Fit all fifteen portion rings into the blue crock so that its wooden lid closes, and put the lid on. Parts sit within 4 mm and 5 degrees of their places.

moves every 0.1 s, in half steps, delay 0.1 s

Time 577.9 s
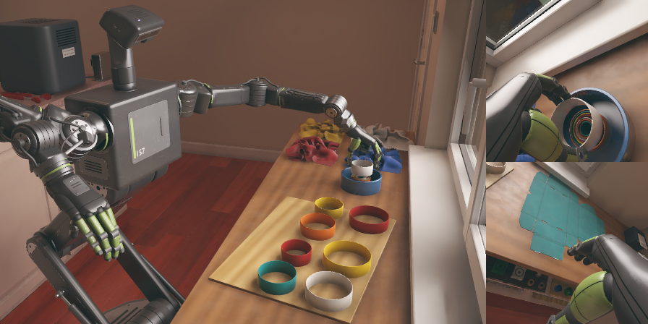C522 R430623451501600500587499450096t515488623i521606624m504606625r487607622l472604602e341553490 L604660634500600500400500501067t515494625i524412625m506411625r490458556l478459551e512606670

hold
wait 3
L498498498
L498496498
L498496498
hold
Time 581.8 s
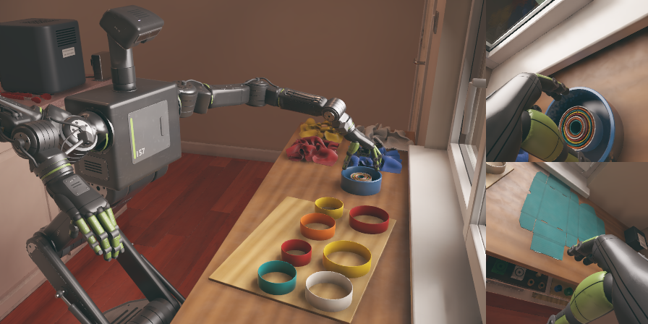C522 R430623451501600500587499450096t515488623i521606624m504606625r487607622l472604602e341553490 L601660629499600501400499503094t514507624i524398625m507399626r490460566l479460559e512606670

L452494418500510500500
L448496411500512500500
L446498409500512500500
L446500411500512502500
L446500411500514502500e517502476
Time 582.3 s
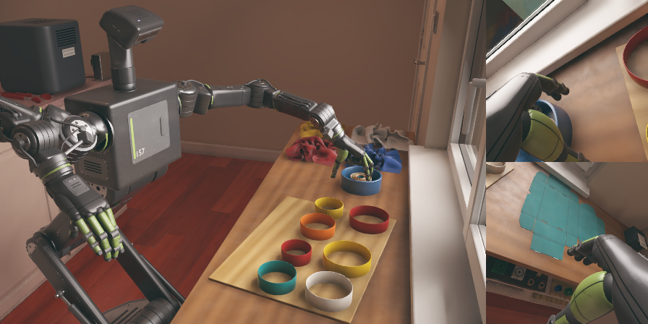C522 R430623451501600500587499450096t515488623i521606624m504606625r487607622l472604602e341553490 L587659606500600501401500514094t515508624i524399626m507398626r490460566l479461559e514607668

L446498411500514500500e520500471
L447498413500512500500
L446500411498512502500
L448498411498512500500
L446498411500512500500
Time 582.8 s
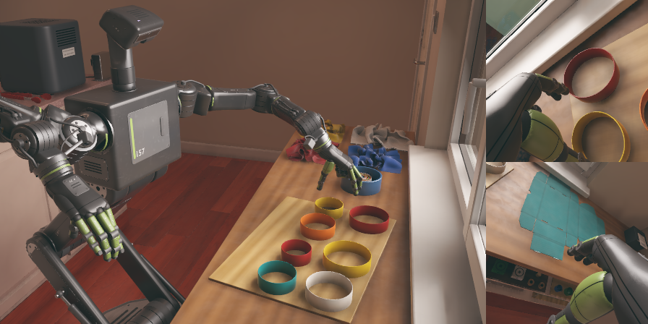C522 R430623451501600500587499450096t515488623i521606624m504606625r487607622l472604602e341553490 L573659581500600501404500526094t515508624i524399626m507398626r490460566l479461559e519609660

L447498413500512500500
L449498413500512500500e524508440
L447500413500512500500e523506434
L446498411498512500500e520508432
L449498413498512500500
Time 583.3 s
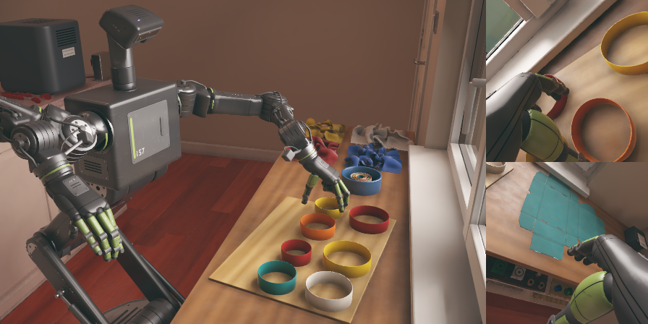C522 R430623450501600500587499450096t515488623i521606624m504606625r487607622l472604602e341553490 L558659556500600501407500537094t515508624i524399626m507398626r490460566l479461559e526612644

L447498413500514500500
L447500413500514500500
L447500413500512500500
L450504417498512500500e501502418
L453512424498510500500
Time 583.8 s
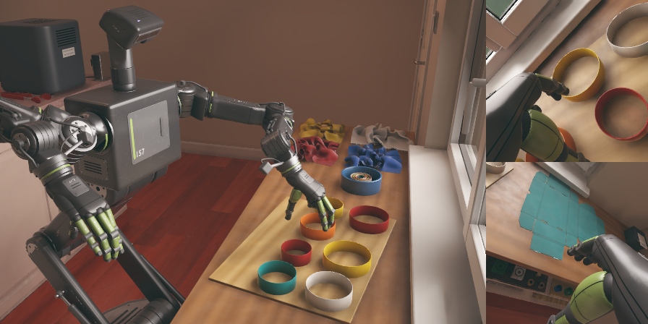C522 R430623450501600500587499450096t515488623i521606624m504606625r487607622l472604602e341553490 L543659531500600500412500548094t515508624i524399626m507398626r490460566l479461559e529615622

L466522446498508500500
L479530470
L491520488500502500500
hold
hold
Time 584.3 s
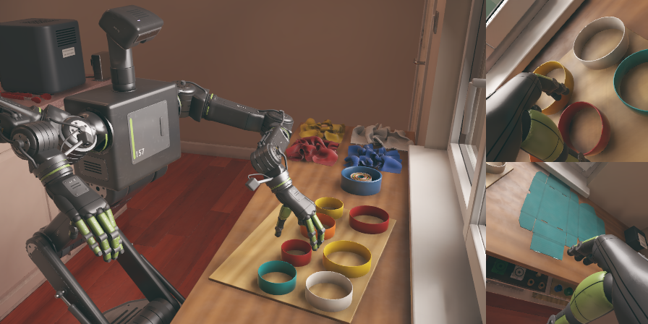C522 R430623450501600500587499450096t515488623i521606624m504606625r487607622l472604602e341553490 L537665520500600500415500553094t515508624i524399626m507398626r490460566l479461559e528618610

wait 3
L503498503
hold
L501498504
hold
hold
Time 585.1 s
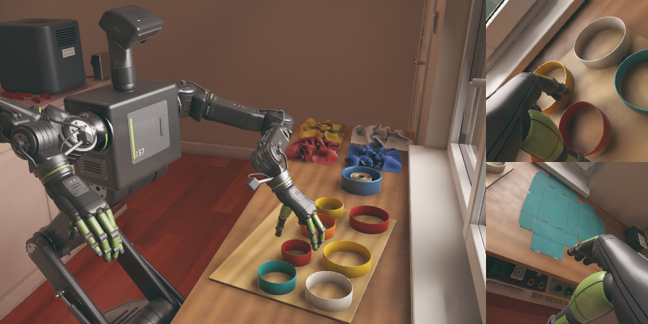C522 R430623450501600500587499450096t515488623i521606624m504606625r487607622l472604602e341553490 L537665521500600500415500553094t515508624i524399626m507398626r490460566l479461559e528618610

L500512500
L498524500
L498528500
L500524502
L500512502
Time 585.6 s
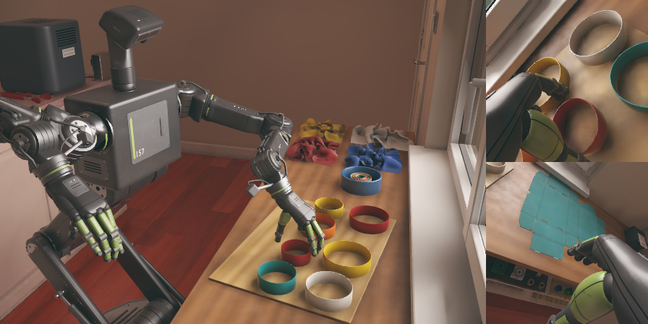C522 R430623450501600500587499450096t515488623i521606624m504606625r487607622l472604602e341553490 L537670521500600500415500553094t515508624i524399626m507398626r490460566l479461559e527620610

L500502502
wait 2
L500500502t500487501i500512500m500511500
hold
L501500504t500489500i500510500m500511500
Lt500503500i500496500m500498500
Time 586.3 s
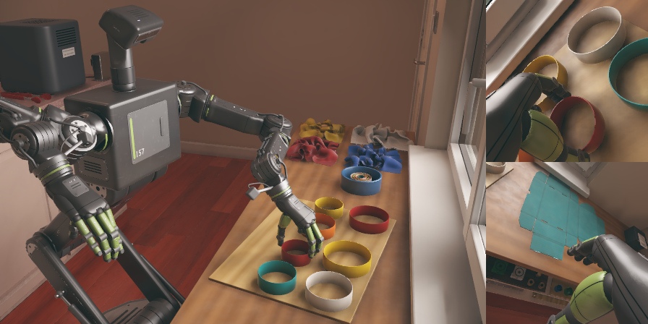C522 R430623450501600500587499450096t515488623i521606624m504606625r487607622l472604602e341553490 L537671521500600500415500553076t515499625i524408626m506407626r490460566l479461559e527621610

Lt501498501i499498501m500499500r500500499l500500499
Lt501492501i499501500m500501499r500500497l500500497
Lt501488500i499506500m500506499
L500496500r500500497
L500478502t499492500i500505500m500506500r500500497l501499498
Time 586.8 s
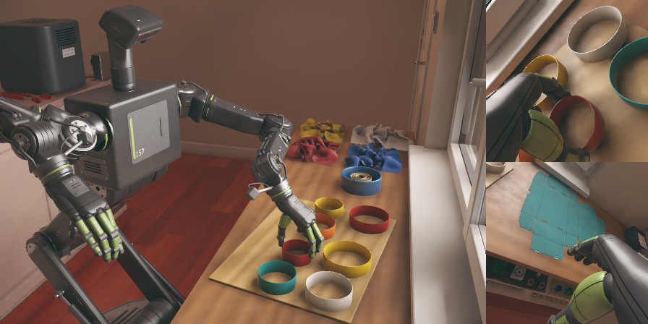C522 R430623450501600500587499450096t515488623i521606624m504606625r487607622l472604602e341553490 L537671521500600500415500553075t516497625i523407626m507407625r490460563l478460557e527621610

L501454504t499490500i500506500m500507500l501499498
L507436515500498500500r500500497l501499498e511466512
L516428529500496500500t500489500r500500497l500500498e513458524
L532444556500492500500e510470549
L546470580500490500500r500499497l500500498e506484574
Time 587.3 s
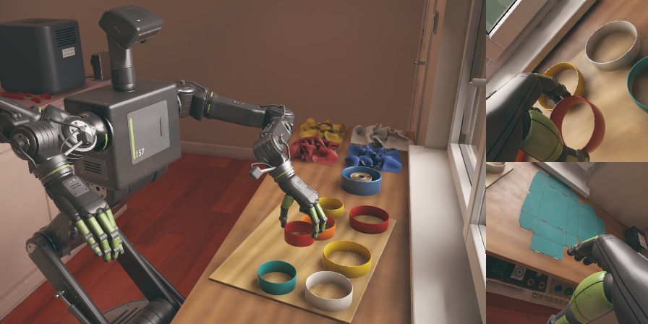C522 R430623450501600500587499450096t515488623i521606624m504606625r487607622l472604602e341553490 L539659524500600500414500551074t515498625i524408625m507408625r490460560l479459554e529615613

L554488591500488500500e500492586
L555496593500488500500e495492581
L555500593500488502500r500499499l500499499e490490580
L554500591500488502500e486490579
L554498591500488500500e482488578
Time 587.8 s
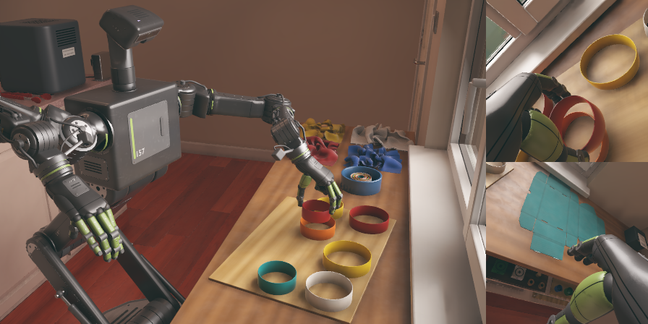C522 R430623450501600500587499450096t515488623i521606624m504606625r487607622l472604602e341553490 L554655550500600500409500540074t515498625i524408625m507408625r490458557l478459551e528612635

L555500593500486500500t501489501r499499499
L556500592500486500500
L556500590500488500500
L555498593500488500500
L554498591500488500500
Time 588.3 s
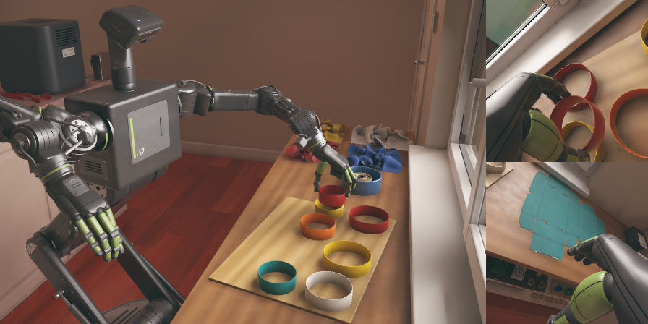C522 R430623450501600500587499450096t515488623i521606624m504606625r487607622l472604602e341553490 L569655575500600500404500529074t515498625i524408625m507408625r490458556l478458551e522609654

L556498592500486500500
L554500591502486500500
L554500589502488498500e479482535
L556498590500488498500e480482531
L555498593500488500500
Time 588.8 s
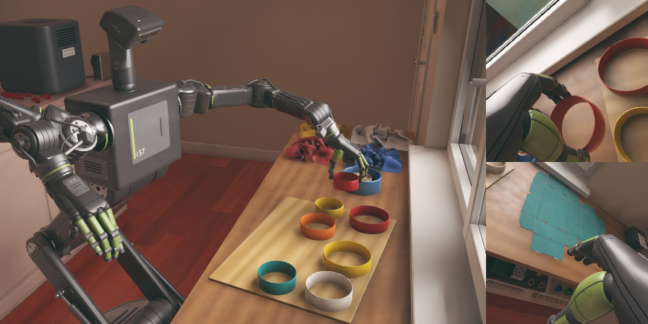C522 R430623451501600500587499450096t515488623i521606624m504606625r487607622l472604602e341553490 L585655601500600500401500517074t515498625i524408625m507408625r489458556l478458551e515606666

L554500591500488500500
L554500589500486500500
L553500587500488500500
L547502578500490498500
L538506565500490498500
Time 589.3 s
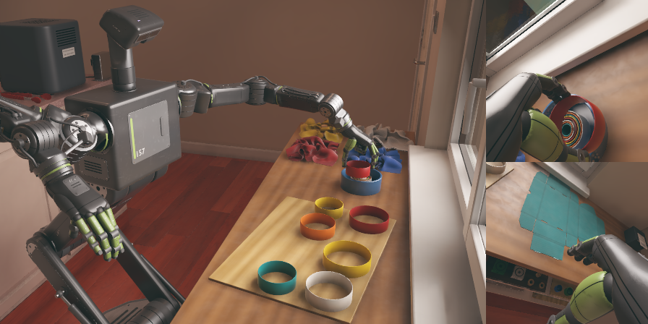C522 R430623451501600500587499450096t515488623i521606624m504606625r487607622l472604602e341553490 L599656626499600500400499506074t515498625i524408625m507408625r489458556l478458551e512605671

L526514544502492500500
L515522521
L506516507
hold
hold
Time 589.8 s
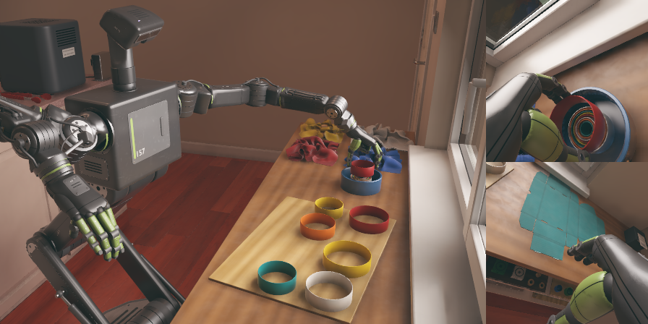C522 R430623451501600500587499450096t515488623i521606624m504606625r487607622l472604602e341553490 L604660635500600500400500501074t515498625i524408625m507408625r489458556l478458551e513606670

hold
hold
L500498498
L499498496
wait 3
L500506498502500500500
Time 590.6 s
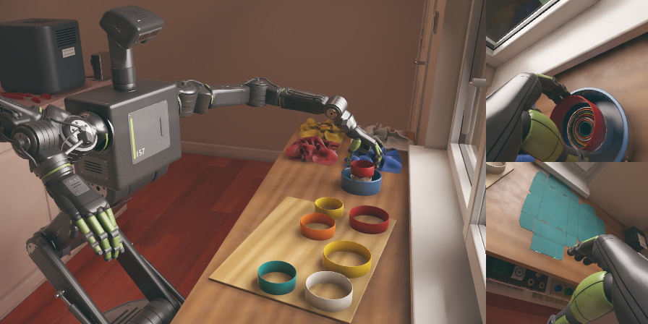C522 R430623451501600500587499450096t515488623i521606624m504606625r487607622l472604602e341553490 L604660634500600500400500501074t515498625i524408625m507408625r489458556l478458551e513606670

L498514498506500501500
L498522498
L500528498
L500530500
L500526500
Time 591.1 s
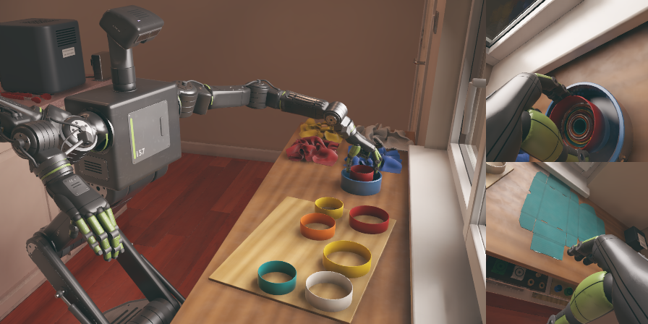C522 R430623451501600500587499450096t515488623i521606624m504606625r487607622l472604602e341553490 L604665634499600503400499501074t515498625i524408625m507408625r489458556l478458551e513607669

L500520500
L500512498
hold
hold
L500498500
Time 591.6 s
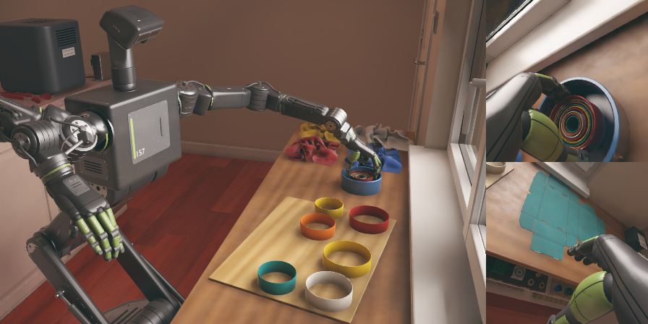C522 R430623451501600500587499450096t515488623i521606624m504606625r487607622l472604602e341553490 L604670634500600503400499501074t515498625i524408625m507408625r489458556l478458551e513609668

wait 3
Lt500494500i500503500m500503500
L500496498t499500500i500501500m500501500
Lt500502500i500498500m500498500
L500494500t500504500i500495500m500495500
L498486500
L498476500i500496500m500496500r500501501l500501501
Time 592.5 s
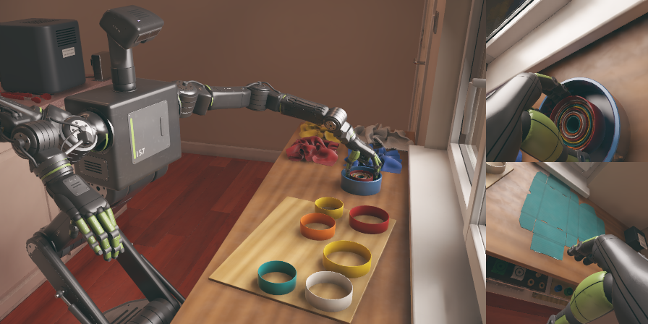C522 R430623451501600500587499450096t515488623i521606624m504606625r487607622l472604602e341553490 L604669634500600503400499501079t515501625i524406625m507406625r489458556l478458551e513609668

L500470498t500501500r501503503l500501504
L500470498t500501500r500502506l500501503
L500480500t500501500l501501505
Lr500500503l501501504
L500498500r500500502l501501504
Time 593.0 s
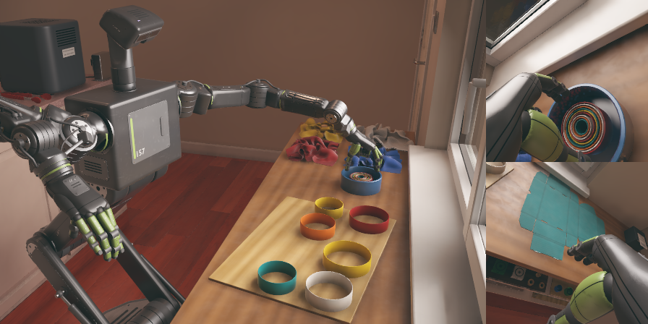C522 R430623451501600500587499450096t515488623i521606624m504606625r487607622l472604602e341553490 L604663634500600503400500502086t515503625i524402625m507402625r490460561l478460555e513607669

Lr500500502
L499496496t500506499i500495500m500494500r500500502
L491488486t500507499i500496500m500493500r500500502l500500501
L480480472i500495499r500500502
L465482452500502500500e495488507
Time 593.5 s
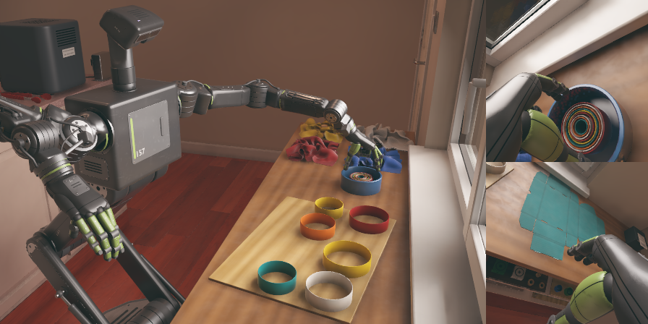C522 R430623451501600500587499450096t515488623i521606624m504606625r487607622l472604602e341553490 L603662633499600503400499501096t515509624i524398625m507398625r490460564l479461559e513607669

L451488433500504500500
L442494420498504500500
L441498416498504500500
L441498416498504500500
L441498414498504500500
